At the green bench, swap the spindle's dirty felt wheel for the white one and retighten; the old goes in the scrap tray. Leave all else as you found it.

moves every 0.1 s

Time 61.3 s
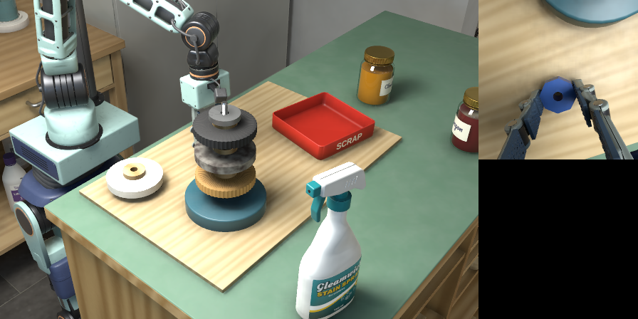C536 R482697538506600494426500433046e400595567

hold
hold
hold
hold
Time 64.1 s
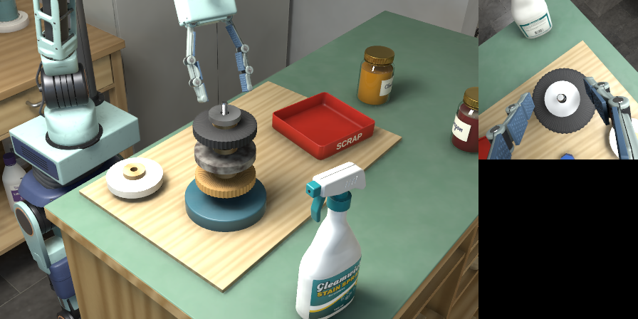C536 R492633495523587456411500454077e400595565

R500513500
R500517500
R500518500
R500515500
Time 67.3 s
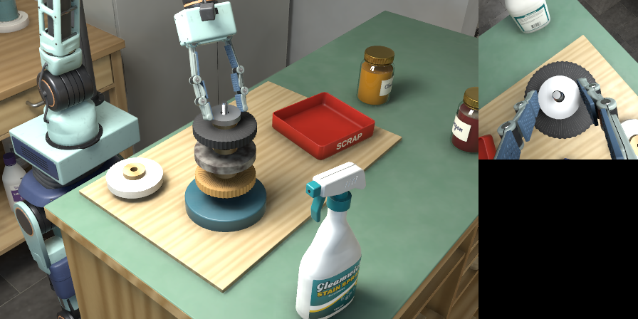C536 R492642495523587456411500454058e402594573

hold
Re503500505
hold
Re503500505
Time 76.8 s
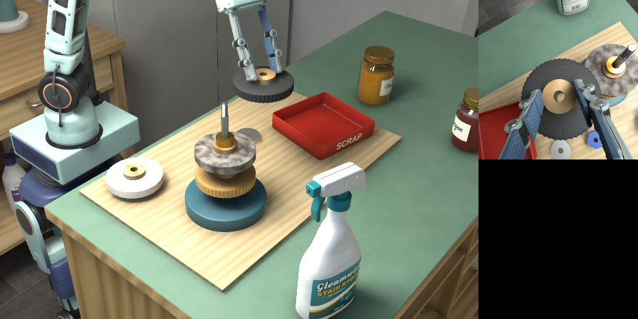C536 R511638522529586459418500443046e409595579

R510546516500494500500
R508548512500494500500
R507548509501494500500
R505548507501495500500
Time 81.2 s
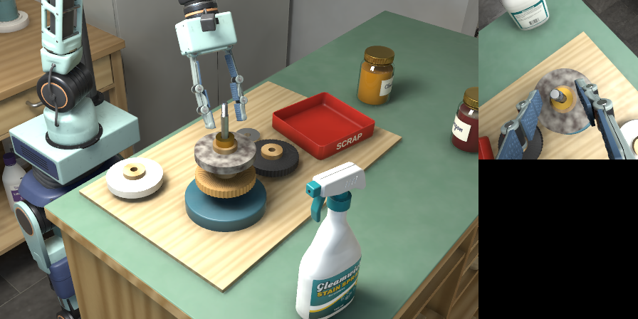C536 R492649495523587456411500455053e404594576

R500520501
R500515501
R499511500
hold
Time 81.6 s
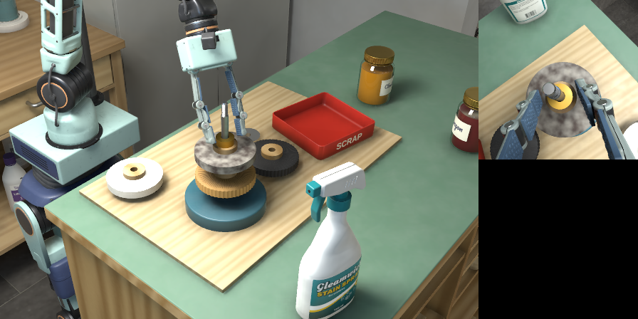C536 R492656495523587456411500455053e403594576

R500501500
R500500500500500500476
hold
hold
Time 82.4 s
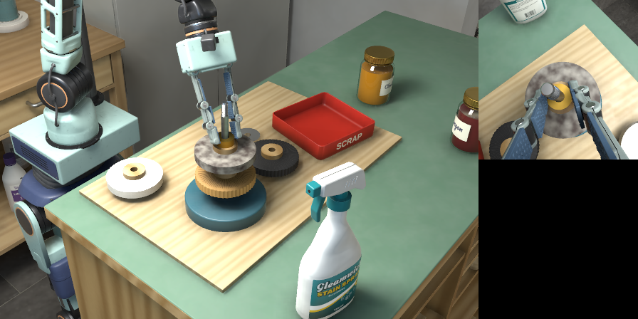C536 R492657495523587455411500455033e403594576

hold
hold
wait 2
R500492500
R500482500
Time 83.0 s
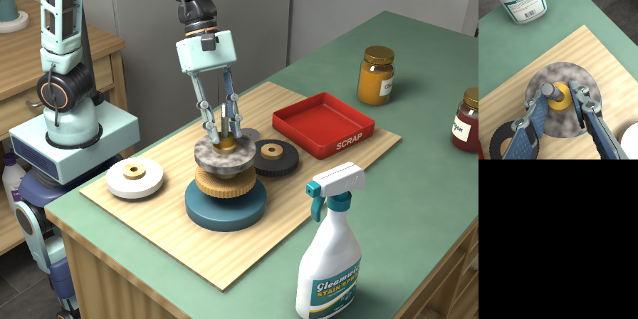C536 R492656495523587455411500455033e403594576

R500470500
R500462500
R500457500
R502458501
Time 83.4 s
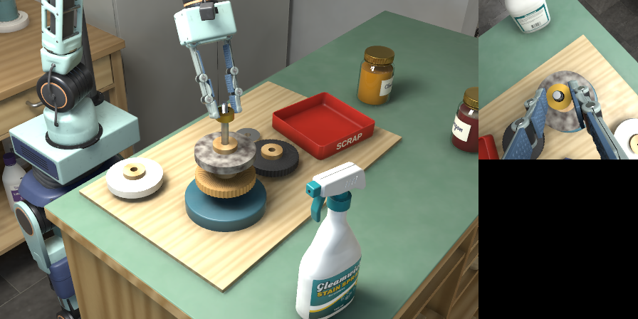C536 R492640495523587456411500454033e404594576

R513467504500499500500e518504498
R526480507499498500500e525507498
R538502511499497500500
R541523511499497500500
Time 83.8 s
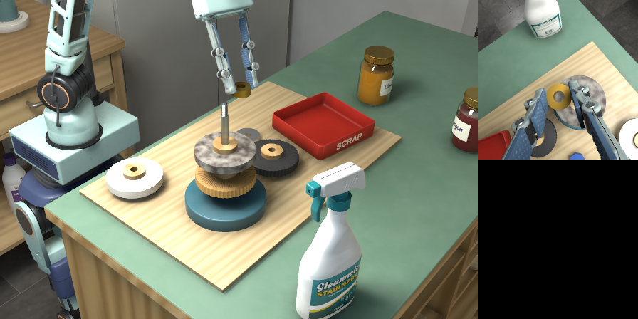C536 R502631498524587456412500452033e414597574

R539535510500496500500
R536539510500495499500
R532542510500495499500
R529545509500495500500
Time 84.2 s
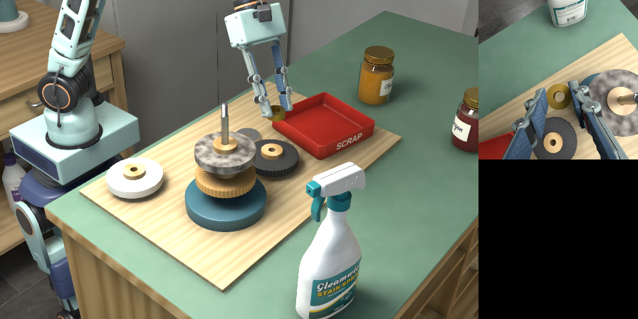C536 R516646502526587457415500447033e423600574

R526547507500495500500
R522550506500495499500
R517551505500495499500
R514552505500496500500
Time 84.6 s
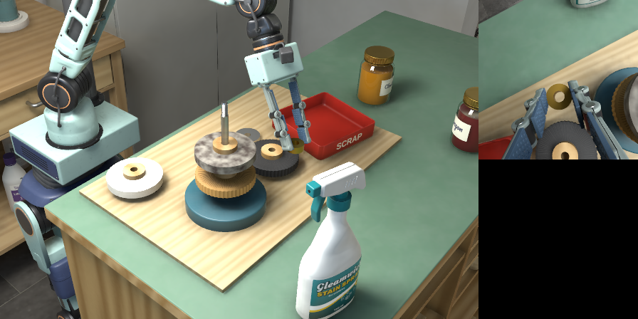C536 R528670505530587460420500441033e429603573

R510550503500496500500e513506501
R507546502500496499500
R503536501
R501526501500499500500
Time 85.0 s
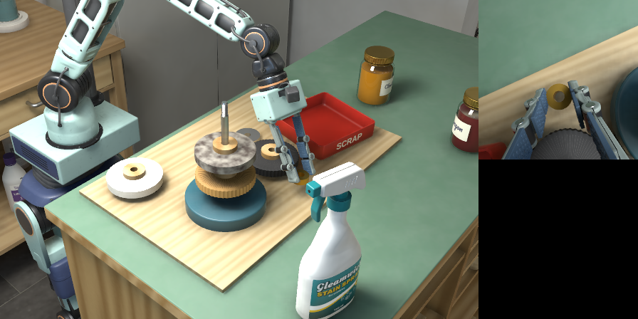C536 R531690506532586461422500437033e434605573

R500518501
R500512500500500500519
R499506500
hold
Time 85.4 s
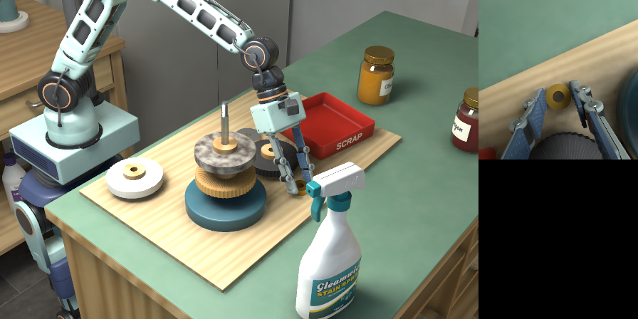C536 R531696506532586461423500437042e435606573

hold
hold
hold
R500493500
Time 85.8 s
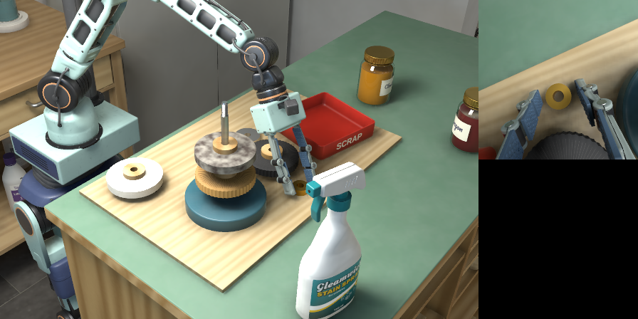C536 R531696507532586461423500437052e435606573

R500484500
R499472500500501500500
R498464500500502500500
R497456499500503500500
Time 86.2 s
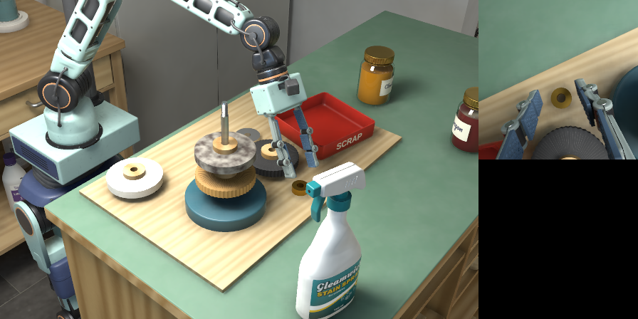C536 R531683507531586460422500438052e432604573

R496452498500503500513
R494449498500503500500
R491450497500504500500
R488452496500504501500
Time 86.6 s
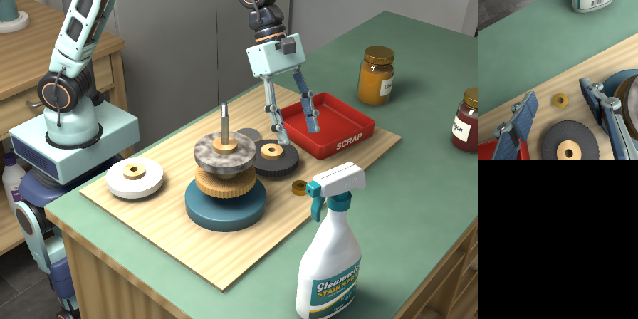C536 R527660506529586459418500442065e428602573

R485453495500504501500e496498502
R481454495500504500500
R477455495500504500500
R472459491500505500500
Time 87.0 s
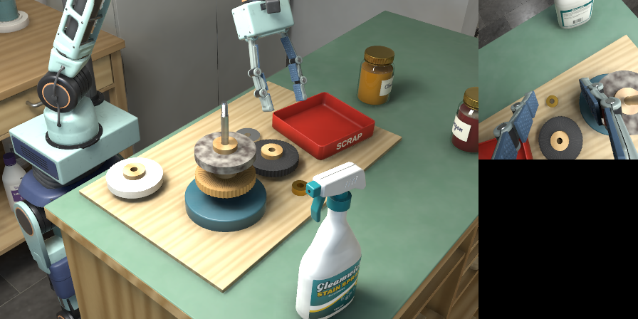C536 R518640503526586457415500447065e425601573

R467464489500505500500
R461473489500504500500
R457480488500503500500
R459492488500503500500
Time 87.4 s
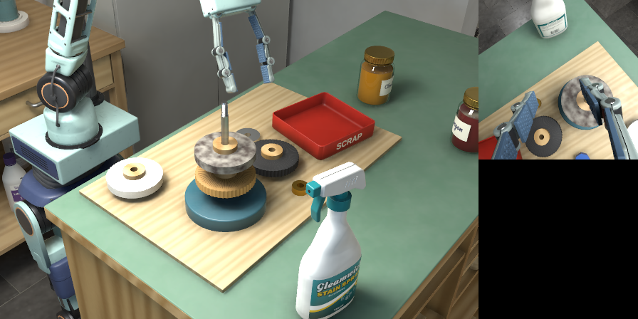C536 R501629498525586456412501452065e415597574

R464502489500503501500
R475509492
R488510496
R496507499500501500500
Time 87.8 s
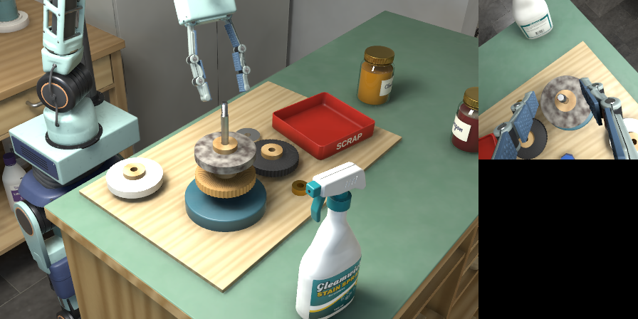C536 R492632495523586455411500454065e406594575

R499502500
hold
R500500500
R501502500
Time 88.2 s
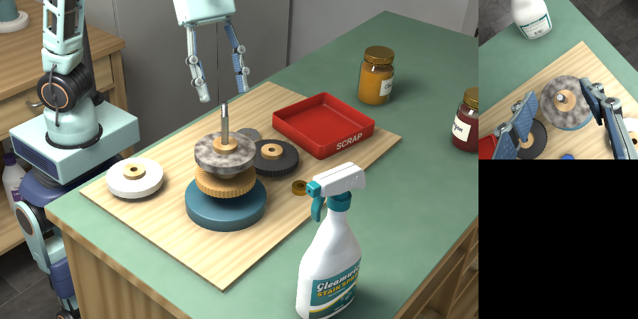C536 R492633495523586455411500455065e406594576

R500507500
R500514500
R500523500
R501532500
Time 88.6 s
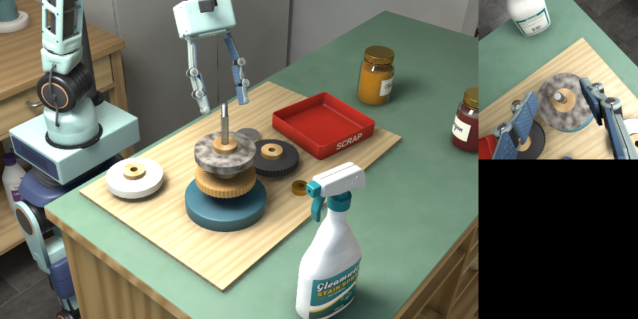C536 R492641495523586455411500455065e405594576

R501537500
R500538501
R500531501
R500524500
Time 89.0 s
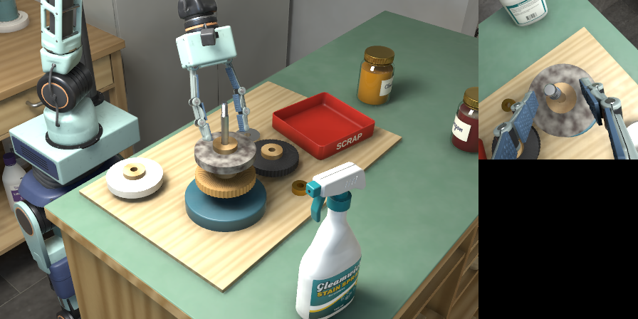C536 R492655495523586455411500455065e403594576

R500518500
R500512500
R500506500
hold
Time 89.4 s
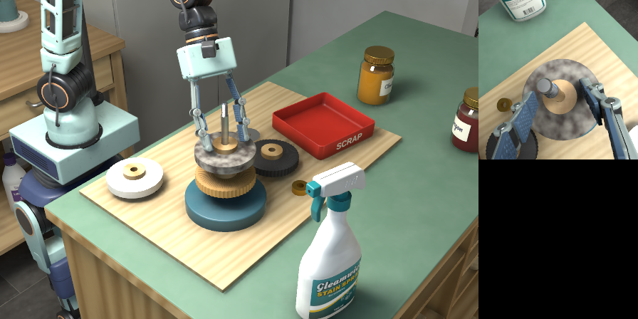C536 R492660495523586455411500455065e403594576

hold
R500499500500499500476
hold
hold
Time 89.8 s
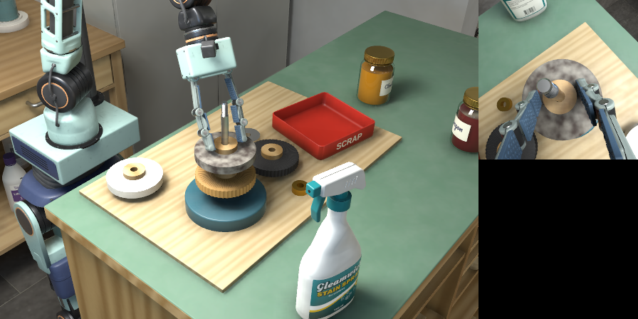C536 R492660495523586455411500454049e403594576

hold
hold
hold
R500500500500500500492
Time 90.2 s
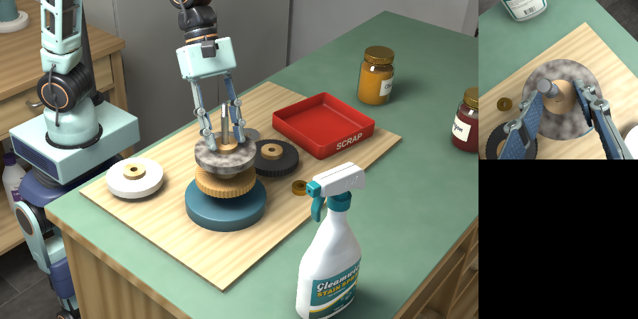C536 R492660495523586455411500454047e403594576

hold
hold
hold
hold
R500493500
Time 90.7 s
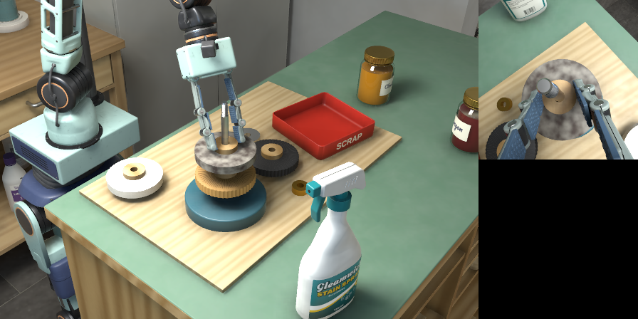C536 R492660495523586455411500454047e403594576

R500483500
R499471500
R500463500
R500458500
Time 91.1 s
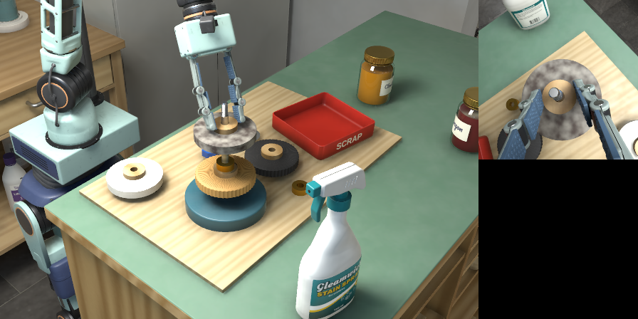C536 R492646495523586456411500454047e403594576

R500457500
R500457500500501500500
R501458501
R507463507500499500500
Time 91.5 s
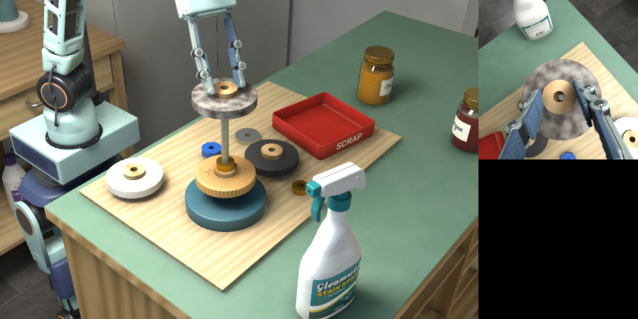C536 R492627495523587456411500454047e407595575

R514469516500497500500
R524483529500494500500
R531498537499493500500
R534509540499493500500
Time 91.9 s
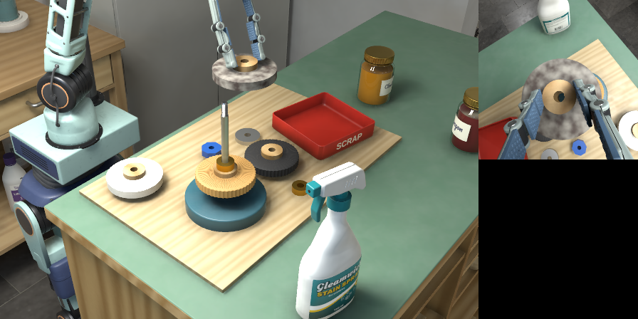C536 R503622509527586457415500447047e412596575

R534513541500492500500e509502510
R533515539501491500500
R533517539501491500500
R532519538500491499500
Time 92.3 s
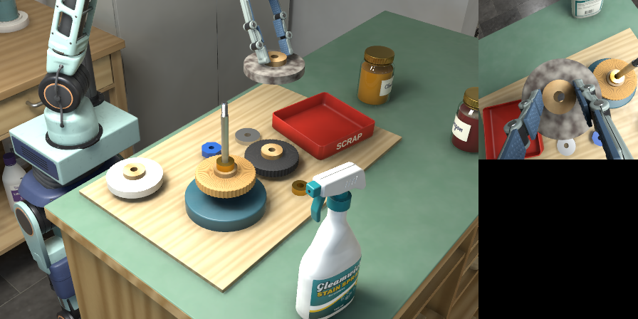C536 R517629526531587461423499437047e416597579

R531521538500491499500
R530523538500490500500
R531525537500490500500
R530526535500491500500
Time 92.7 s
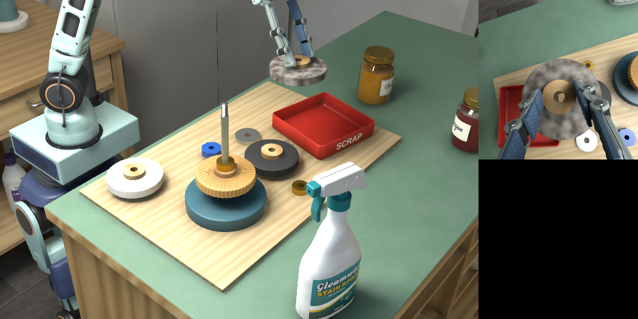C536 R531640543537587466433499426047e420598582

R528528535501491500500
R527531533501491499500
R526534531500491499500
R523538529500492500500
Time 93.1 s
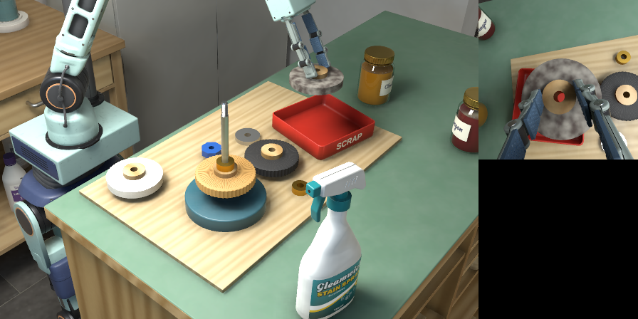C536 R543654557541586471443499418047e426601584

R520540526500492500500
R516540520500493500500e510504506
R510537513501494500500e507503505
R506529507501496499500
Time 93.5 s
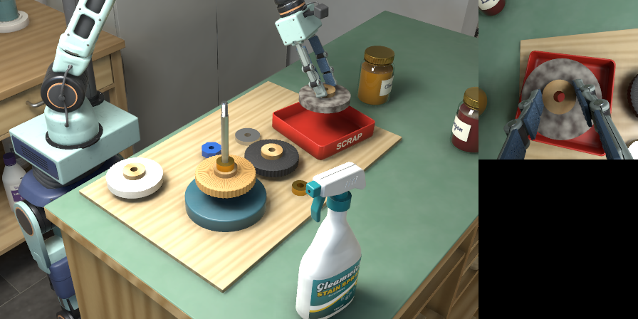C536 R549671565543587475451500413047e430603586

R502519502500498499500
R500509500500499500500
hold
hold
